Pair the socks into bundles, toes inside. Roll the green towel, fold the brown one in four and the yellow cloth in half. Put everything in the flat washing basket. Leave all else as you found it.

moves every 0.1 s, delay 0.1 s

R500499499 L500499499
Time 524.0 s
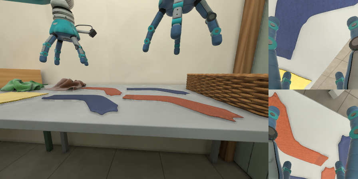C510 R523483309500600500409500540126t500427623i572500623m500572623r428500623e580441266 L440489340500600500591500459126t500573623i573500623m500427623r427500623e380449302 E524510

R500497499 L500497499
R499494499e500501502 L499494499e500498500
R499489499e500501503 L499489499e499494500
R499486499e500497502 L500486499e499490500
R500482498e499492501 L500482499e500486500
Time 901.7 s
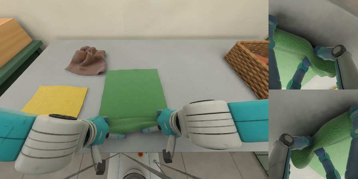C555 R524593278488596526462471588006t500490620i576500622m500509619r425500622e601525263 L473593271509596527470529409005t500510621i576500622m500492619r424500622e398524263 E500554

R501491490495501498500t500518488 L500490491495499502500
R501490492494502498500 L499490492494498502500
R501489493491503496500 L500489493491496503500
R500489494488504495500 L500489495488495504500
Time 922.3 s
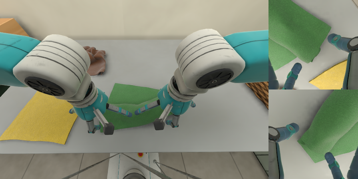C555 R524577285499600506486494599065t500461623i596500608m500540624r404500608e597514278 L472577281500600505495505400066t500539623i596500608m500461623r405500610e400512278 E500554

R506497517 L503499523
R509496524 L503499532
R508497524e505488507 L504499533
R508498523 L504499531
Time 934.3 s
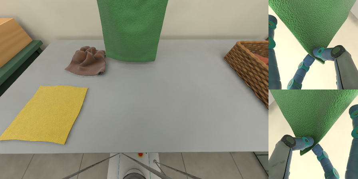C555 R527480372483562577487421560000t500492620i575500622m500505619r424500621e598463297 L468480370510562578492579439000t500509620i576500622m500495619r425500622e400460296 E500554

R499506498 L499506498499500500500
R499513498499500500500 L499513497498500500500
R498517496497500500500 L499517496498500500500
R499517495e500505500 L499518495498500500500
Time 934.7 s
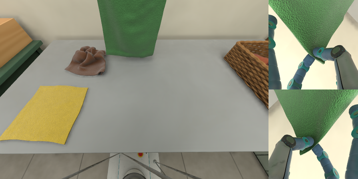C555 R526484372483563576487422561000t500492620i575500622m500505619r424500621e598465297 L468484369510563577492578437000t500509620i576500622m500495619r425500622e399461296 E500554

R499519493498500499500 L499519493497500501500
R500519490497500499500 L500520490497500501500e498506499
R500521486497500499500 L500521486497500500500
R500521483497500499500 L499521483497500500500
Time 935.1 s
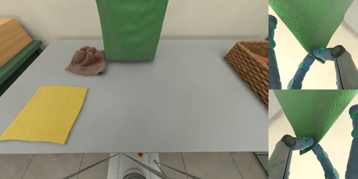C555 R526493369484566573486425565000t500492620i575500622m500505619r424500621e599468297 L468493366509566574491575434000t500509620i576500622m500495619r425500622e398465295 E500554

R500522479497500499500 L499521479497500500500
R500522477497500500500 L500522477497500500500
R500523475497500500500 L501523475497500501500
R500523474497500499500 L501523474497500501500
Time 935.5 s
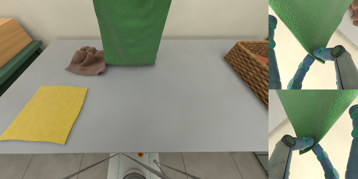C555 R526504360484570570485428568000t500492620i575500622m500505619r424500621e601473295 L468504357509570571491572431000t500509620i576500622m500495619r425500622e396470294 E500554

R500523473497500499500 L501523473497500500500
R499524473497500499500 L500524473497500500500
R500524474497500499500e504511495 L500524473497500501500e495512496
R500524474497500499500e504511495 L500524474497500501500e497510497
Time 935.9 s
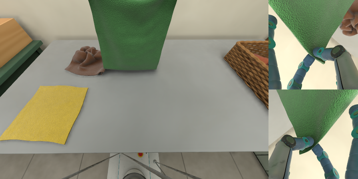C555 R526516347485573566484432571000t500492620i575500622m500505619r424500621e604480292 L468516345508573567490568427000t500509620i576500622m500495619r425500622e393477291 E500554

R500523474496500499500e504512495 L501523475496500500500
R500524474495500499500 L501524475495500500500
R500524475495500499500 L501524474495500501500
R500525474495500499500 L500525473494500501500
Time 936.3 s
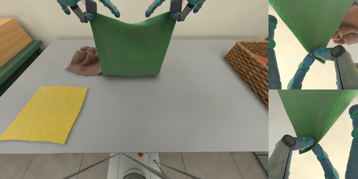C555 R527526338486577562483436575000t500492620i575500622m500505619r424500621e605484291 L468526335508577563490564423000t500509620i576500622m500495619r425500622e393481290 E500554

R500526473495500499500 L500525473494500501500
R499526472494500499500 L500526473495500501500
R500526473494500499500 L501526473495500501500
R500525473495500499500e500514494 L501526472495500500500
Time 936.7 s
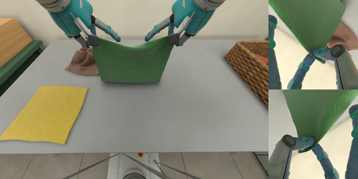C555 R527539325488583555482444581000t500492620i575500622m500505619r424500621e605493287 L468539322507583556489556418000t500509620i576500622m500495619r425500622e393490287 E500554

R500525472495500499500e499514494 L501526472495500500500e501515494
R500525472495500499500e499515493 L500525472495500501500
R500524473495500499500 L501524473495500501500
R500524473495500499500 L501523473494500501500
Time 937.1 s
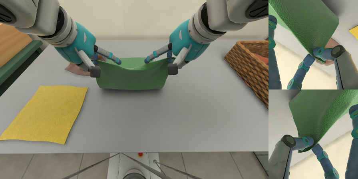C555 R527549315489586549482449584000t500492620i575500622m500505619r424500621e605498285 L469549312506586550489551414000t500509620i576500622m500495619r425500622e393495285 E500554

R500523474495500499500 L500523474494500501500
R500522474494500499500 L500522474495500501500
R500521474494500498500 L501521474495500501500
R501521474494500498500 L501521475494500500500
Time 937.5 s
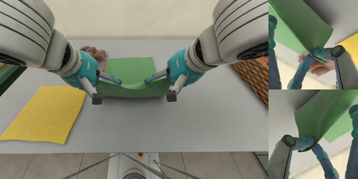C555 R527560303490590542481457588000t500492620i575500622m500505619r424500621e605505281 L469560301505590543488543411000t500509620i576500622m500495619r425500622e394503282 E500554

R501522475494500499500e498512492 L500522475494500500500e502512491
R500522474494500499500e498511492 L500522474494500501500e503512492
R500521474494500499500 L501521474494500501500e504513491
R500521475494500499500 L501521474494500501500e503514490
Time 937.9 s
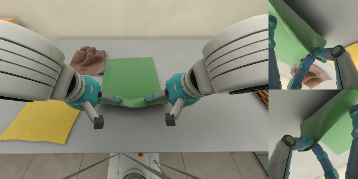C555 R527571291492594533480466592000t500492620i575500622m500505619r424500621e603512276 L469571288504594534488534407000t500509621i576500622m500495618r425500622e396511277 E500554

R500520476494500499500 L501519475494500501500e503514491
R500518476494500498500 L500519476493500501500e503513491
R501516477494500498500 L500517478493500501500e502511491
R501515479494500499500 L501514479494500500500e503509492
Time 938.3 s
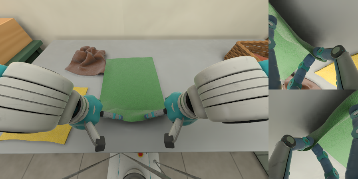C555 R527579282495597525480474594000t500491620i575500622m500505619r424500621e602516273 L469579279503597525488525404000t500509621i576500622m500495618r425500622e397515274 E500554

R500513481494500499500 L501512481494500500500
R500510483494500499500 L500510483494500501500
R500507485494500499500 L500508485494500501500
R500506487494500499500 L501506487494499501500m500523481
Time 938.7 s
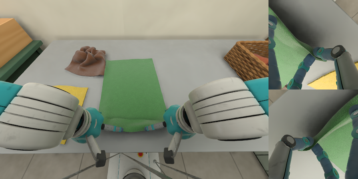C555 R528585273496599516479484596000t500491621i575500622m500504619r424500621e601520270 L470585271502599516487516402000t500509621i576500622m500495618r425500622e398519270 E500554

R500505488494501499500 L501505488494499501500
R500504489494501499500 L501504489494499501500
R500503490493501499500 L500503490494499500500
R500502492494501499500 L500501492494499500500
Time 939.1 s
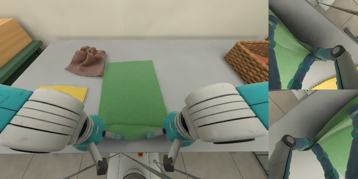C555 R528587269498600508480492598000t500491621i575500622m500504618r424500621e600521269 L470587266500600508489508401000t500509621i576500622m500495618r425500622e399520269 E500554

R500500496497500499500 L500500496
hold
hold
hold
R500498503494500499500 L500498502494500501500
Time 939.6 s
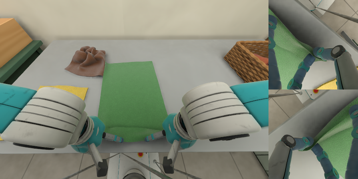C555 R528588267499600504480496598000t500491621i575500622m500504618r424500621e600522269 L470587265500600503489503401000t500509621i576500622m500495618r425500622e399521269 E500554

R500497506489500498500 L500497505489499502500
R499497508488500497500 L500497507487499501500
R499497508488500497500 L500497506487499501500
R499497507487500498500 L500497506488498501500
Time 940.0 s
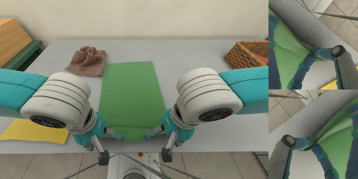C555 R528587269502599489480511597000t500491621i575500622m500504618r424500621e597520272 L470587266499599488490488401000t500509621i576500622m500496618r425500622e400519272 E500554

R500497507487500498500 L500497506488498501500
R500498507487500497500 L500498507487499502500e506495509
R499499507488500497500 L500499507487499502500e508495509
R499499508488501498500 L500499506487499501500
